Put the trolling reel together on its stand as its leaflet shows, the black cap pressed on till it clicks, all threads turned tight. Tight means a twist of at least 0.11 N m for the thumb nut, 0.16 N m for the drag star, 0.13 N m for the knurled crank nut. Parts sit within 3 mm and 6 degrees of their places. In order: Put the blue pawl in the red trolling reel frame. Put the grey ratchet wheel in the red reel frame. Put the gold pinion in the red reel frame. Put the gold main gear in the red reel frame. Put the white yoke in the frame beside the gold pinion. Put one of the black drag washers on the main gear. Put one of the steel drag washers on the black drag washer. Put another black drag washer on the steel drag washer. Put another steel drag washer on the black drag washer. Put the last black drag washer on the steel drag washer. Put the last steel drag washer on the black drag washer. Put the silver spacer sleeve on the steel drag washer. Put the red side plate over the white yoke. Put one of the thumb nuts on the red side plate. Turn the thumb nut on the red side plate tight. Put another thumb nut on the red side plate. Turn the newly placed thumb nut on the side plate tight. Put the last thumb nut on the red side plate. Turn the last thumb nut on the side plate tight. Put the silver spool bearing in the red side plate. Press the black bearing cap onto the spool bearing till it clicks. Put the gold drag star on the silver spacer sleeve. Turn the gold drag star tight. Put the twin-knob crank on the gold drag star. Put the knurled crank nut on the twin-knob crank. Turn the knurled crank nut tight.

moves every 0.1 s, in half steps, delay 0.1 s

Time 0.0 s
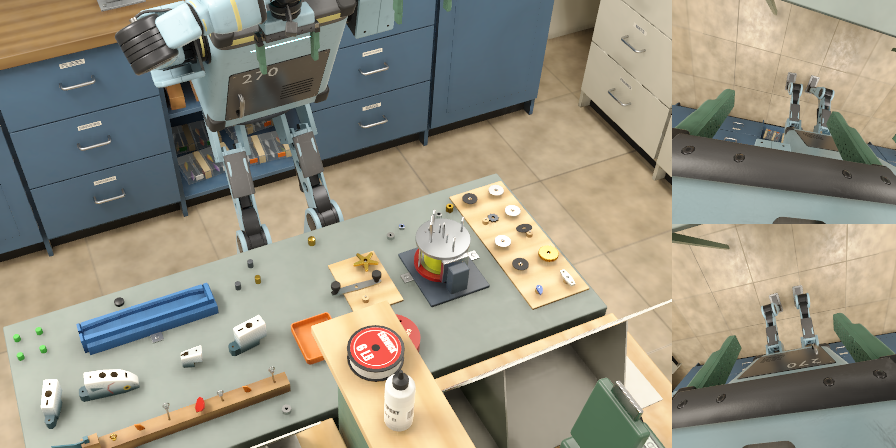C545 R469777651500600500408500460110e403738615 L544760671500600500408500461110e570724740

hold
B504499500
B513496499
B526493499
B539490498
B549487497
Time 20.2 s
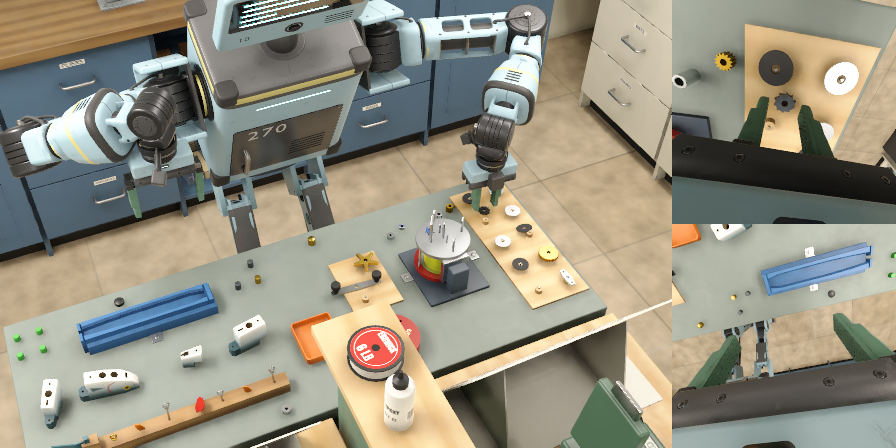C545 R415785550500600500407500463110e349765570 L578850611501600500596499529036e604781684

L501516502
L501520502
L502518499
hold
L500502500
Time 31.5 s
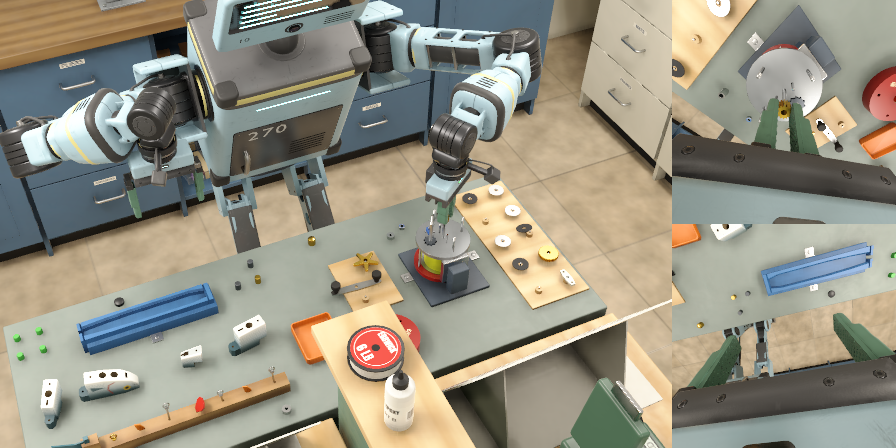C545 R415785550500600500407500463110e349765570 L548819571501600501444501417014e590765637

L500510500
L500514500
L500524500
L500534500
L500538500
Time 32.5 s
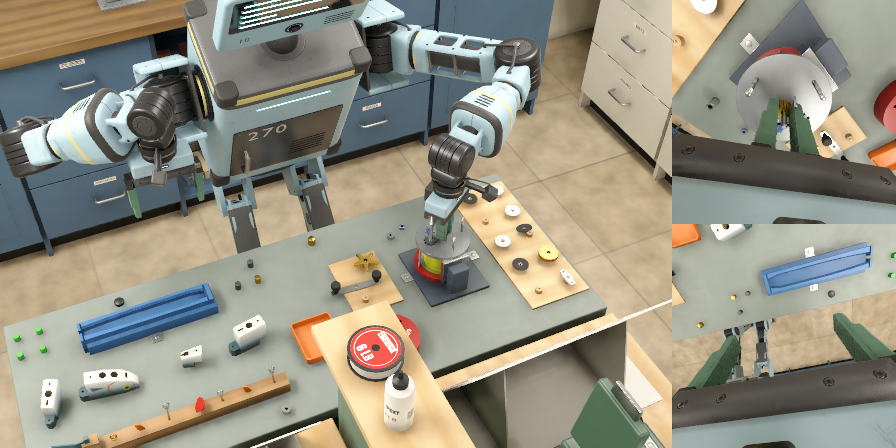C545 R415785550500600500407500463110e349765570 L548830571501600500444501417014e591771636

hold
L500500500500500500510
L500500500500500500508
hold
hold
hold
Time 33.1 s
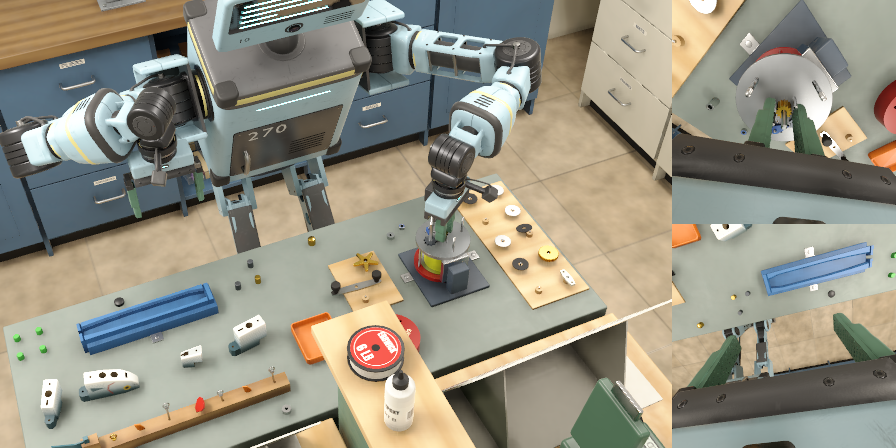C545 R415785550500600500407500463110e349765570 L548830571501600500444501417022e591771636

hold
L501472502500496500500
L507444502500490500500
L528430503500484500500e502468519
L552430504500478500531e506470526
L579462505500474500500e515492534
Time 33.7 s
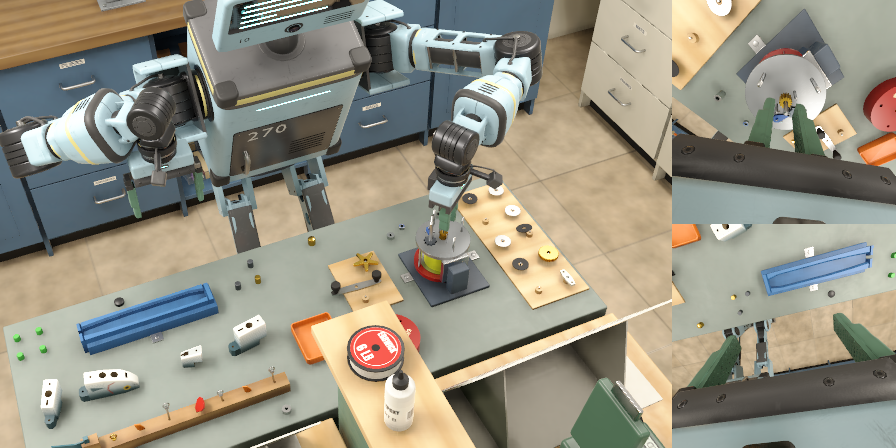C545 R415785550500600500407500463110e349765570 L553818571501600500452501412022e592765640

L597504508500474500500e521510538
L600534508500476500500e522520539
L596550509500476500500e520526533
L592554507500476500500
L589556507502476499500
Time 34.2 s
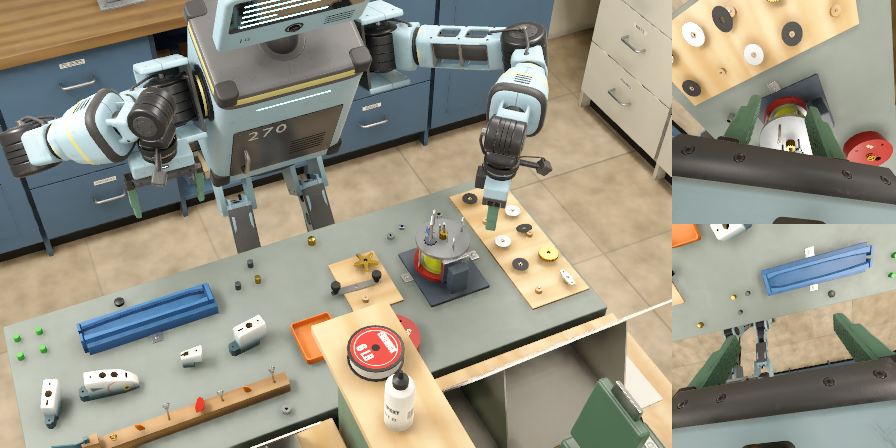C545 R415785550500600500407500463110e349765570 L578823572500600500475500403053e597770649

L589562507502476499500
L588562506499474498500
L579562508499476498500
L569558508499480498500
L549550503499484498500
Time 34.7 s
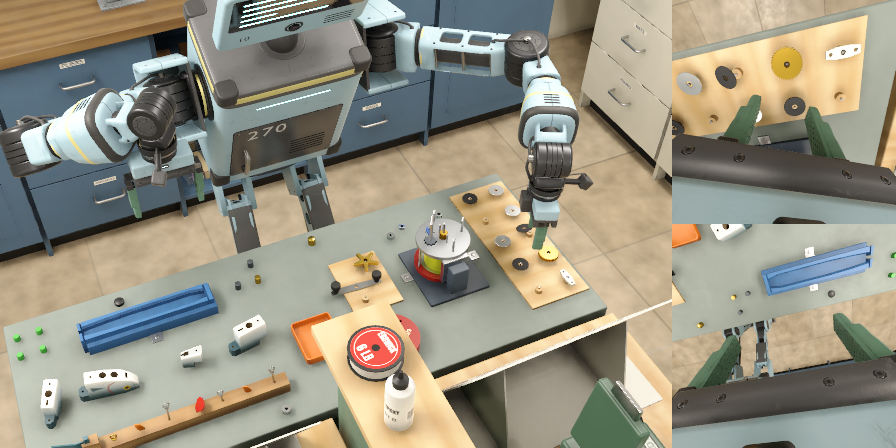C545 R415785550500600500407500463110e349765570 L601840573500600501498501400053e599779651

L530538501499488498500
L513520500
hold
L500498500500500500500
hold
L500502500
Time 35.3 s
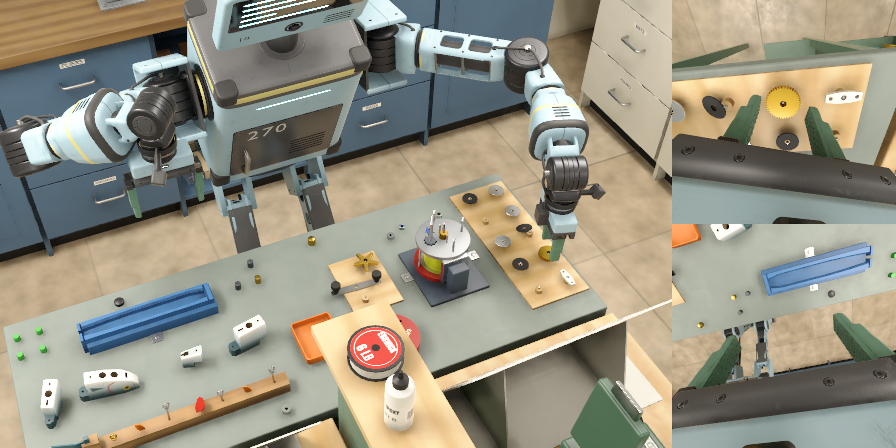C545 R415785550500600500407500463110e349765570 L607846574500600501505500400053e599781651

L497510500
L497518500
L498520501
L501518502
L500510500
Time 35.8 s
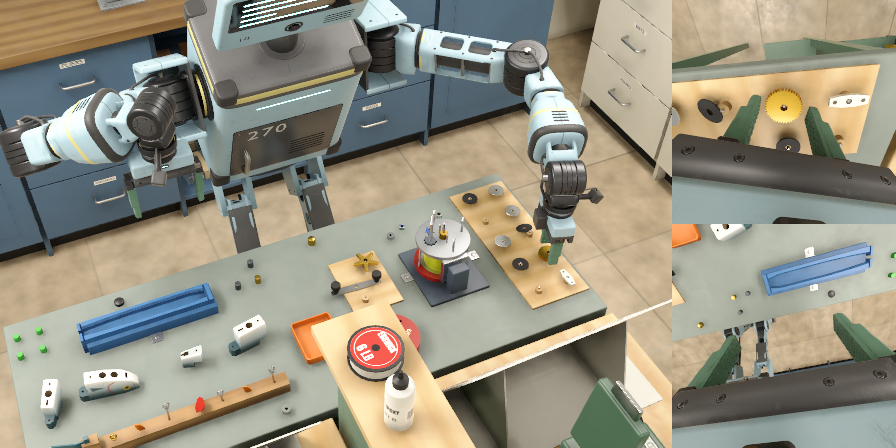C545 R415785550500600500407500463110e349765570 L607851574500600501505501400053e599783650

L500504500
hold
L500500500500500500460
L500500500500500500460
L500500500500500500460
L500500500500500500460
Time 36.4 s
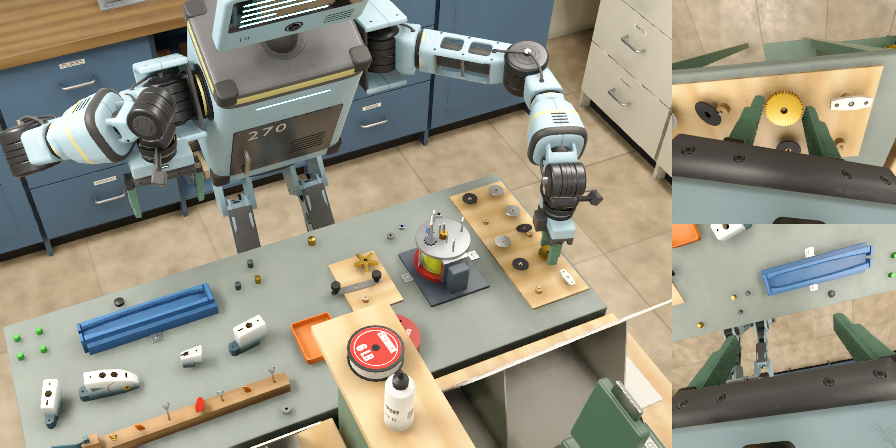C545 R415785550500600500407500463110e349765570 L607851574500600500505500400041e599783650

hold
hold
L497476500500496500500e500482500
L489452499500492500500
L468434495500486500500
L445430493500480500500
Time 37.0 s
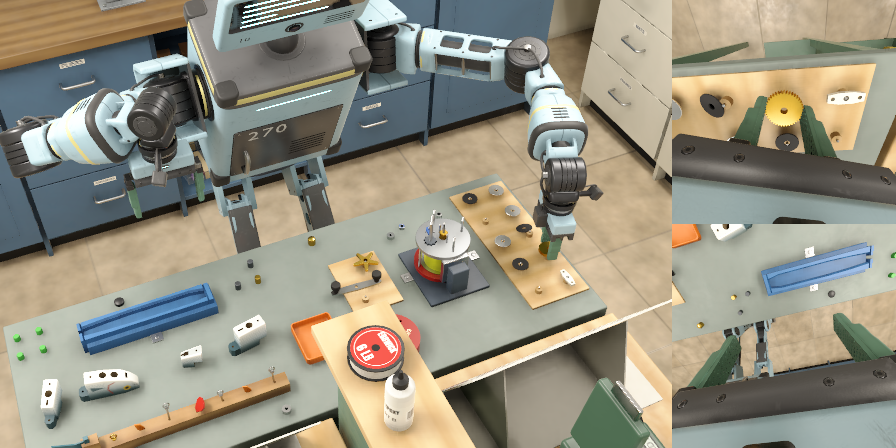C545 R415785550500600500407500463110e349765570 L606846574501600500508500400040e599780651

L431432492500478500500
L424440490501478502500
L419444489501478502500
L419448489500476500500e490470482
L417450491500476500500e485466479
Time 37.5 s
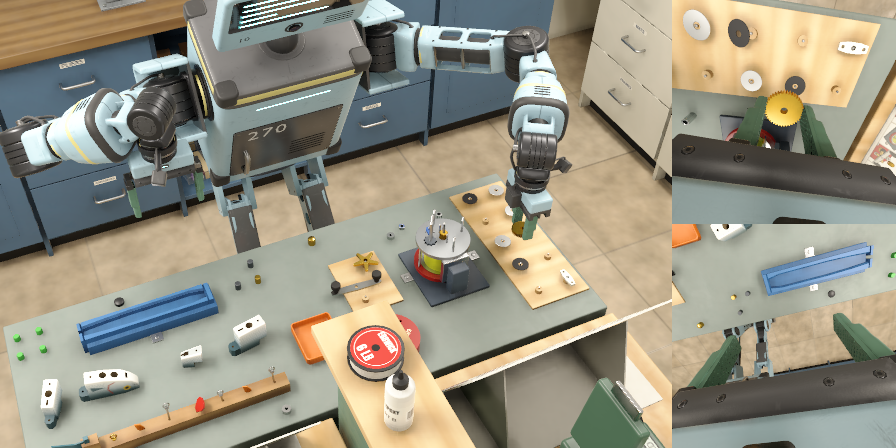C545 R415785550500600500407500463110e349765570 L585827572501600500530500405040e597771648

L414452490500478503500
L413456489501478502500
L415454487500476500500
L413458489500476500500
L411462490498478501500e471466464
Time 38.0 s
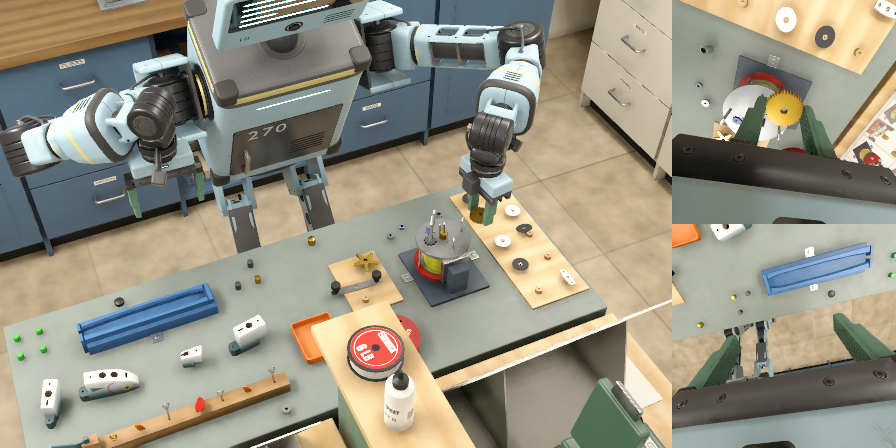C545 R415785550500600500407500463110e349765570 L564815570501600500549500413040e593764642

L417468491498480501500
L426478491500482500500
L445496493501486502500
L471514496501490502500
L489514499
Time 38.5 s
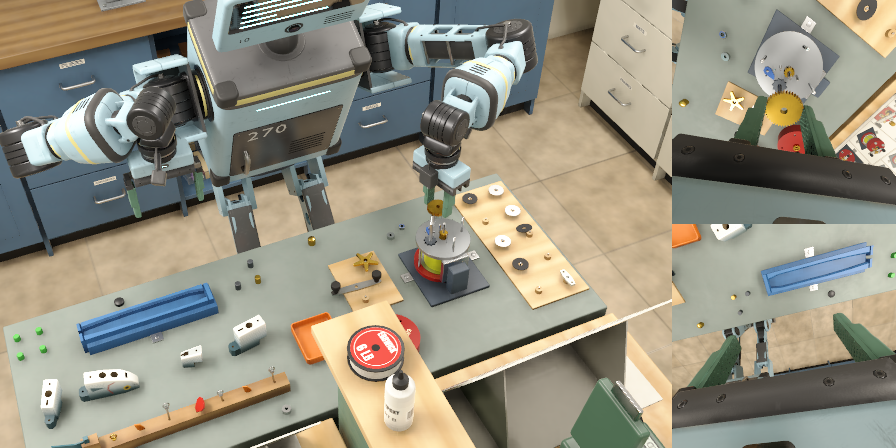C545 R415785550500600500407500463110e349765570 L542809568501600500565499424040e585758633

L497504500
hold
hold
L500502500
L500504500
L500506500
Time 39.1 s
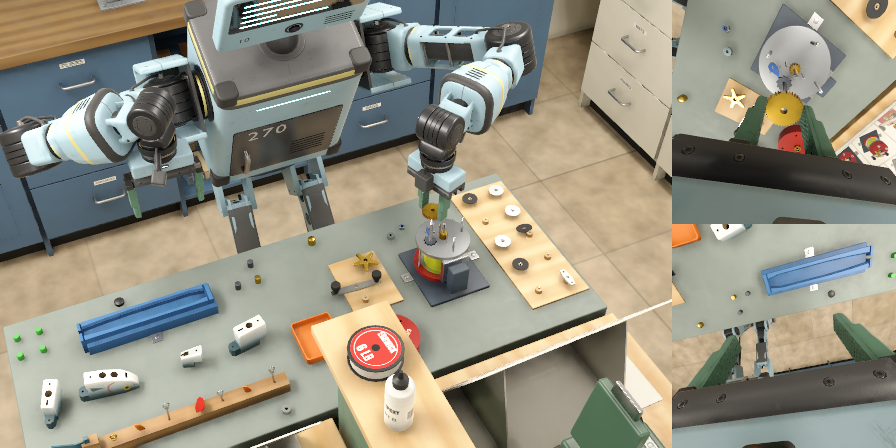C545 R415785550500600500407500463110e349765570 L541811568501600500566500425040e585759632

L500508500
L501512502
L500514500
L500522500
L500530500
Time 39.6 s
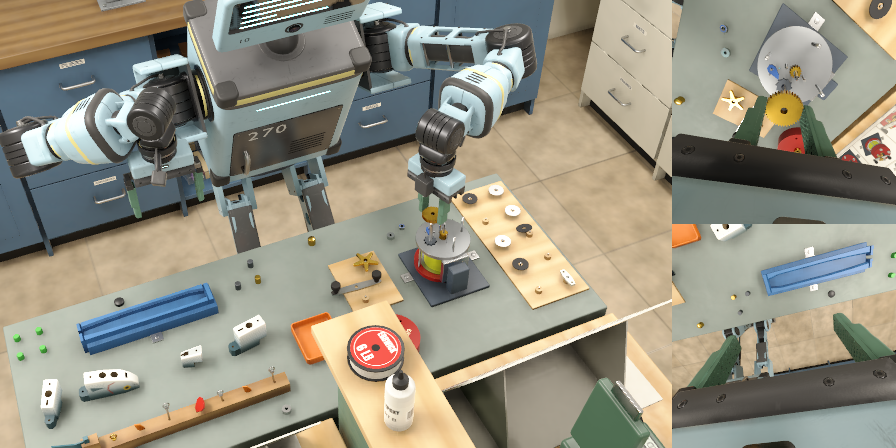C545 R415785550500600500407500463110e349765570 L541814568501600500566500425040e586760632

L500534500
L500534500
L500534500
L500536500e503508500
L500536500
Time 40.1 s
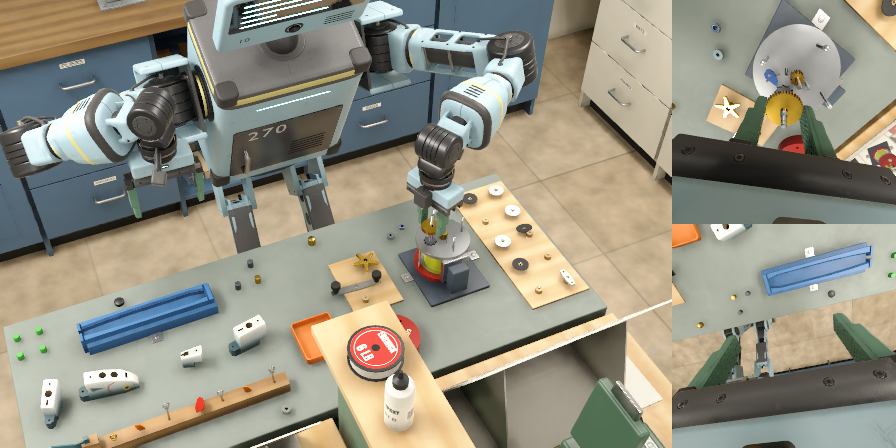C545 R415785550500600500407500463110e349765570 L541823568501600500566500424040e587764631

L500532500
L500524500
L500514500
hold
hold
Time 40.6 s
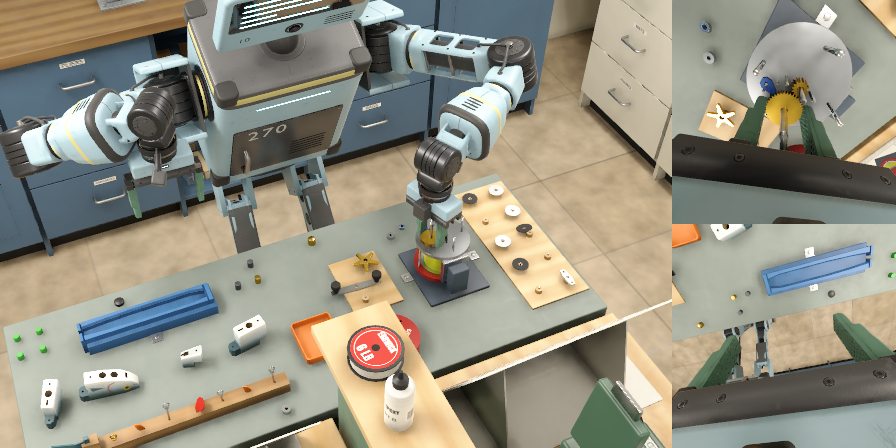C545 R415785550500600500407500463110e349765570 L541831568501600500566500424040e587767631

hold
L500500500500500500510
L500500500500500500508
hold
hold
hold
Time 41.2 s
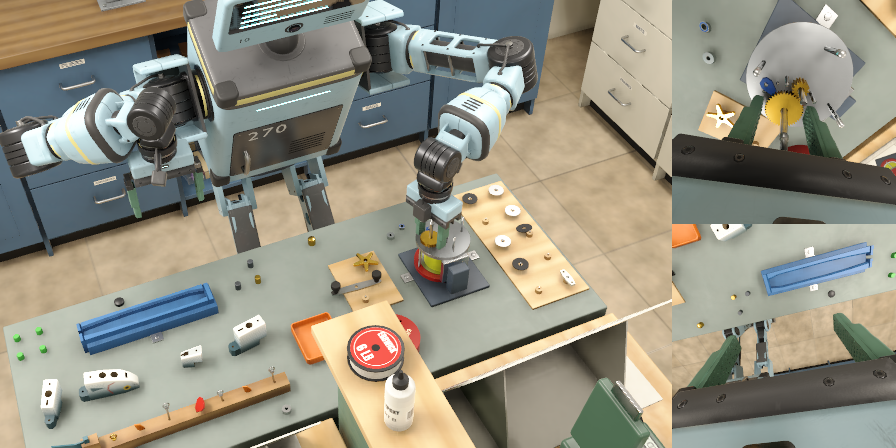C545 R415785550500600500407500463110e349765570 L541831568501600500566500424048e587767631

hold
L500472500500492500500
L500442500500484500500
L503416500500476500500
L513410500500468500477
L545430494500464500500
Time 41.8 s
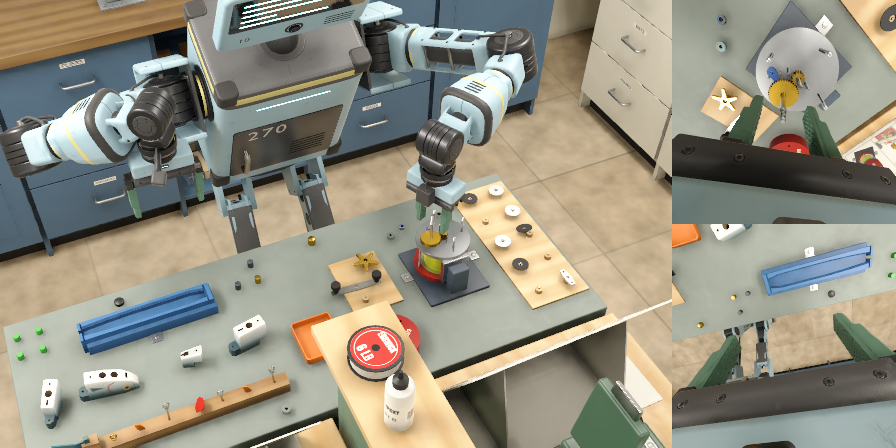C545 R415785550500600500407500463110e349765570 L542814568501600500578499438041e586760633

L575468490500464500500e510486525
L591510487500464500500
L595536486502464499500
L595550489502464499500
L594550488500464500500
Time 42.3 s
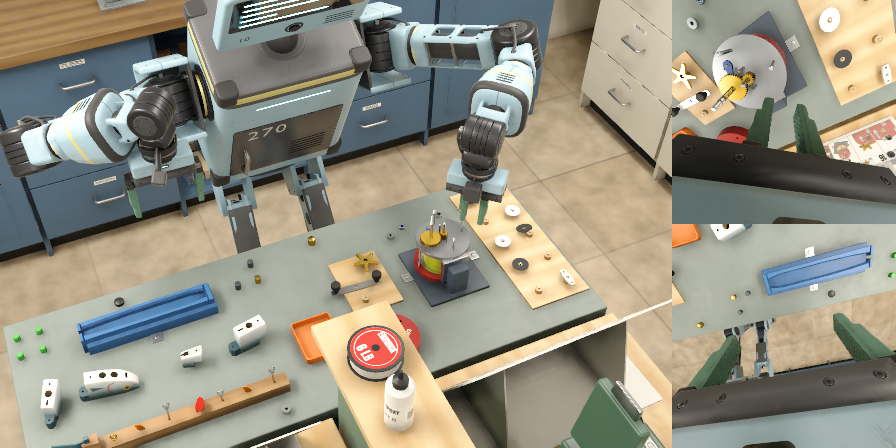C545 R415785550500600500407500463110e349765570 L566816564501600501595499468025e590762638

L594550488500464500500
L595550489499464498500
L594550488499464498500
L594550488500464497500e498520488
L592550489500464497500
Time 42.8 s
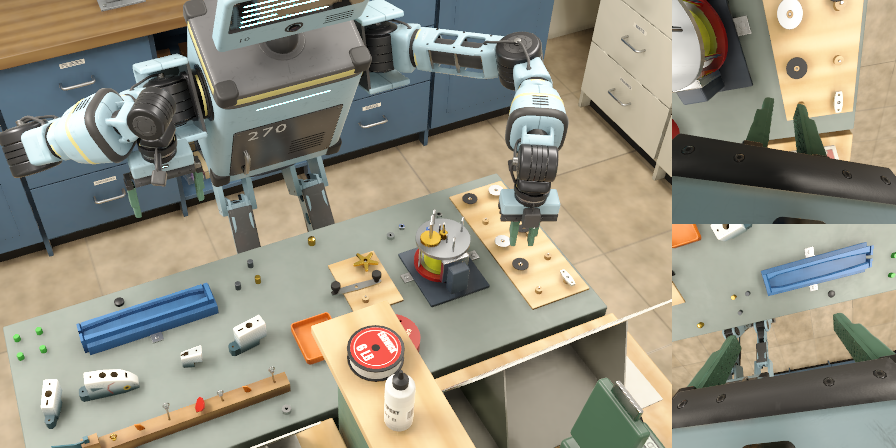C545 R415785550500600500407500463110e349765570 L592830560500600501600500503025e592770637

L591550487499464498500
L584552488500466500500
L572552490500470500500
L550546492499478498500
L526538494500484497500
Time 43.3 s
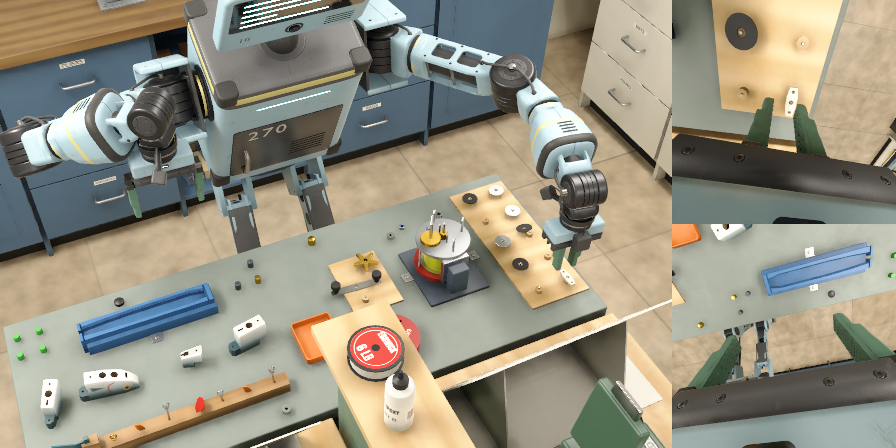C545 R415785550500600500407500463110e349765570 L612844557499600501595500532025e589780630

L509522495
L502506499499498498500
hold
hold
L500510500
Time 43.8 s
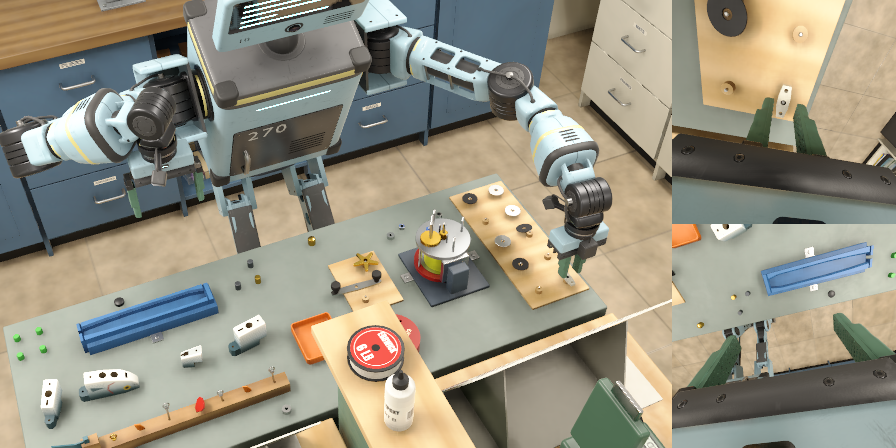C545 R415785551500600500407500462110e349765570 L613847556500600501593499536025e588782629

L497518500498500501500
L497520500
L500518500
hold
L500504500
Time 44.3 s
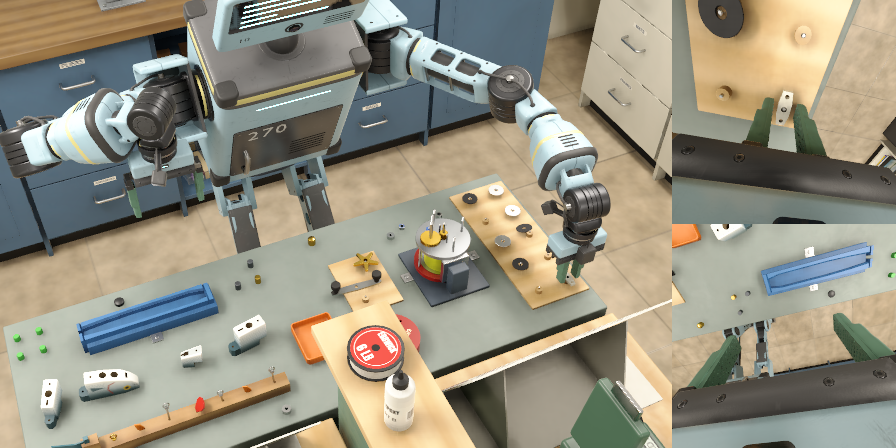C545 R415785550500600500407500463110e349765570 L613852556500600500593500536025e588784629

L500500500500500500475
hold
hold
hold
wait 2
L491478502500518500500
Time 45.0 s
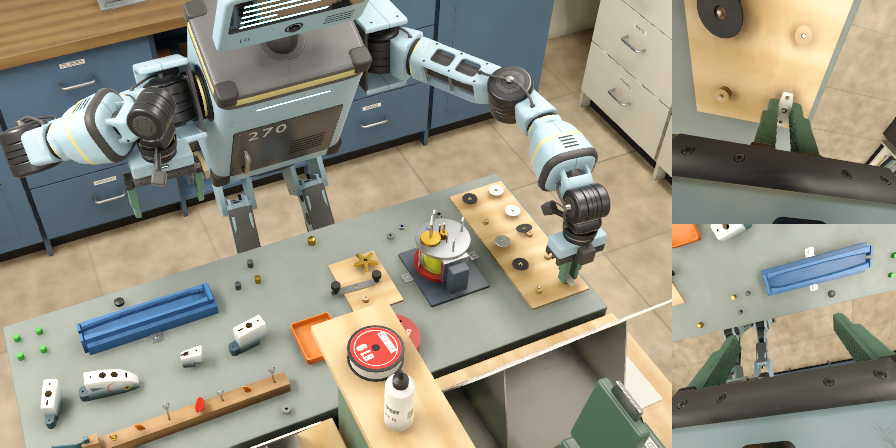C545 R415785550500600500407500463110e349765570 L613852556500600500593500536014e588784629

L480456504500540500500
L461448506500564500500
L444450510500582500500
L435454512500590500500
L432456512500592500500e512472527
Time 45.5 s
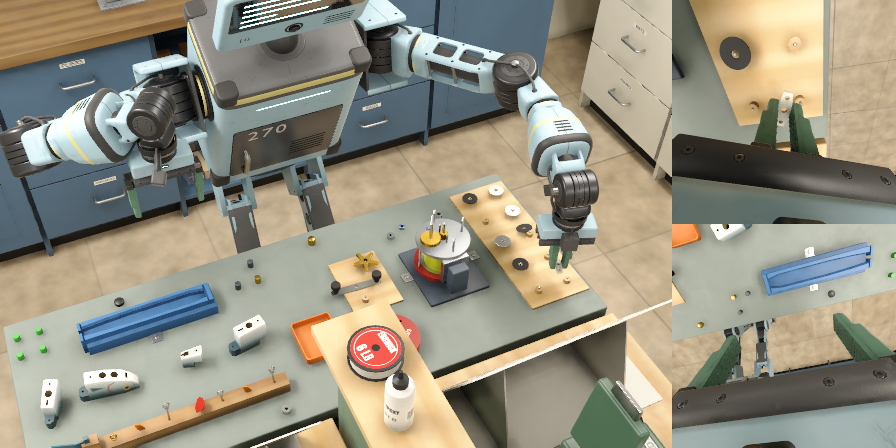C545 R415785550500600500407500463110e349765570 L604840558501600500598499482014e592776636

L432458512500592500500e507468521
L431460513501590502500
L431460513501590502500
L431462513502592499500
L429462512502592499500
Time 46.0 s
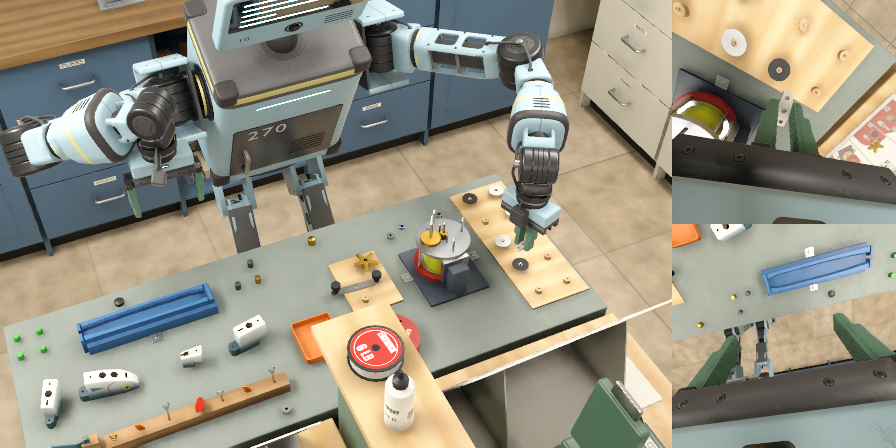C545 R415785550500600500407500463110e349765570 L585828563501600500548499412014e594770641

L429464512501590502500
L429464512501592502500e495484497
L428466513500592500500e493482495
L428468513500590500500e492482494
L426474514501590502500
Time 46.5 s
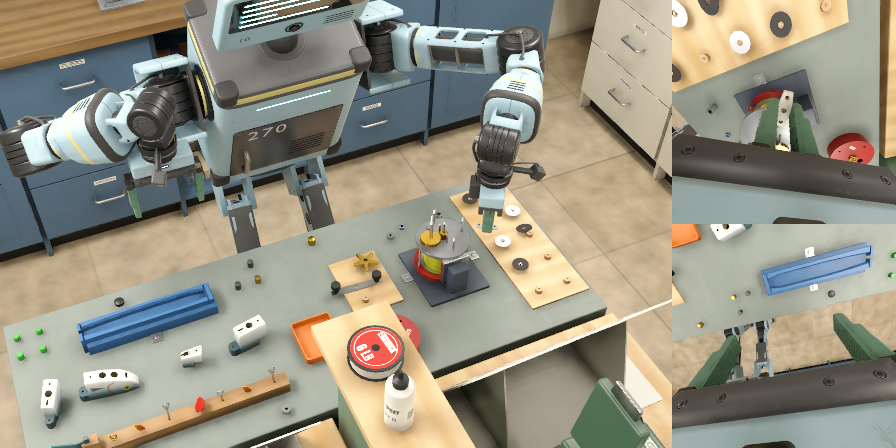C545 R415785550500600500407500463110e349765570 L565819567502600499463500407014e592766640

L425482513501590502500
L431498513502586499500
L452514508500568500500
L475526505500546500500
L491520502500524500500e499506496
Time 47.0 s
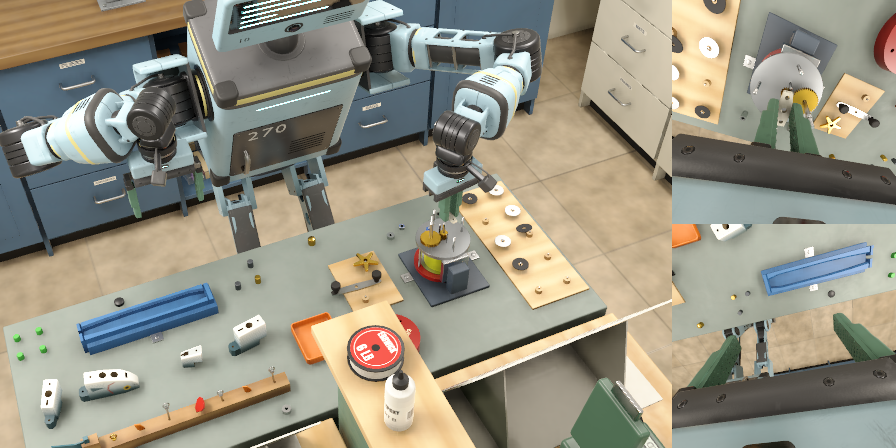C545 R415785550500600500407500463110e349765570 L549818571501600500409501458014e591767636

L497506500e499498498
Le499498498
hold
hold
L502504499
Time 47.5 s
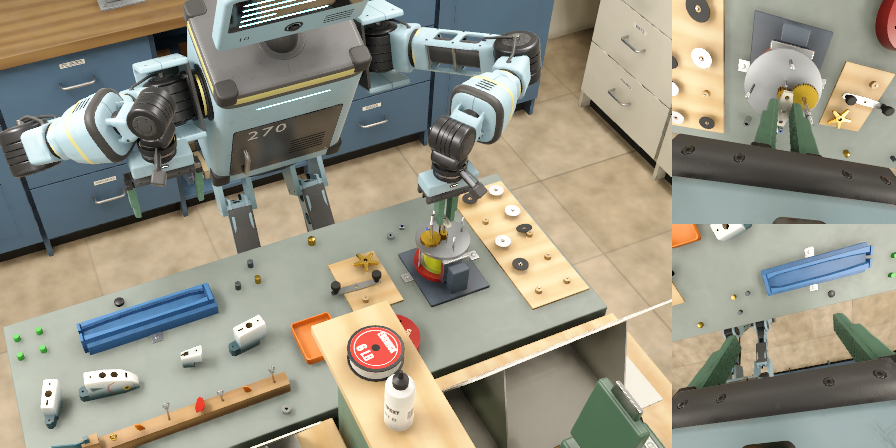C545 R415785550500600500407500463110e349765570 L548819571501600500407501464014e591767636

L502508499
L500510500
L500510500
L500510500
L500510500
